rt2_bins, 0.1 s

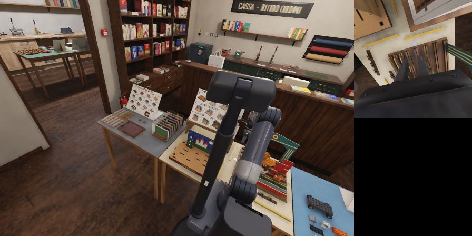R 566 35 205, -1 1 -100, 100 -4 -1, 24. Base. Camera -453 137 972, 73 35 -58, 49 -87 9

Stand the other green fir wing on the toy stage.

0 136 110 126 128 128 128 199 128 128 128
